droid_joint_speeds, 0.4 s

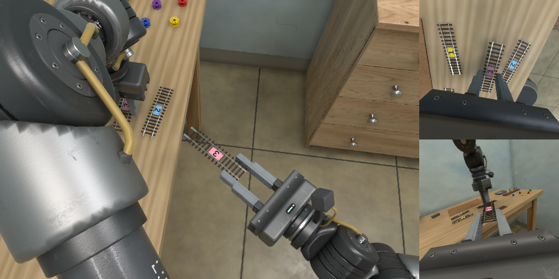R joints 48 -15 -93 85 25 -31 -139, 438 351 874, 50 87 0, 87 -50 0, 29. L joints -54 139 5 78 -34 37 -51, 539 580 823, 0 0 -100, 5 -100 0, 29. Torso joints 601. Camera 215 351 1445, 42 8 -90, 21 -98 1

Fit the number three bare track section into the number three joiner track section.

[0.00, 0.00, 0.00, 0.00, 0.00, 0.00, 0.00, 0.85, 0.19, -0.05, 0.29, 0.27, -0.40, -0.14, 1.12, 0.86, 0.000]
